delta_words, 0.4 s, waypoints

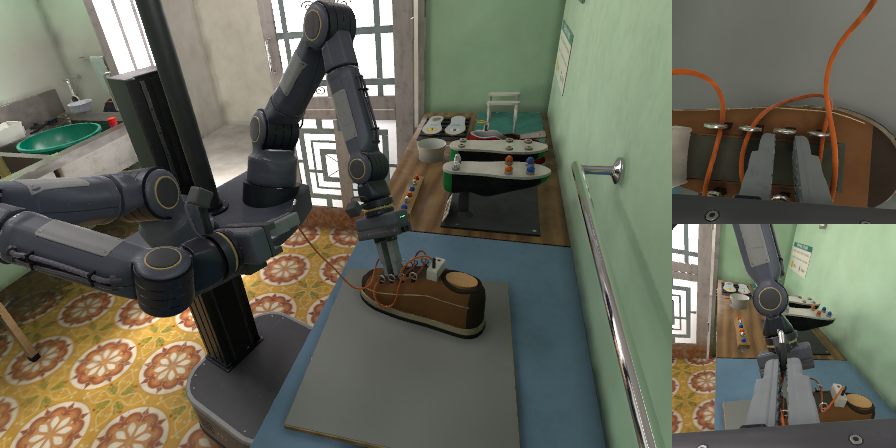R -116 347 578, 60 15 78, 78 -30 -55, 5. L 61 563 697, 14 85 -51, -74 43 51, 14. Base. Camera 672, -6 53 85, 99 11 0

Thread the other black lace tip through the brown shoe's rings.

R right 30 down 107 near 5 tipnear 9 cw 3 tipleft 1 close 5 L right 0 B500500500
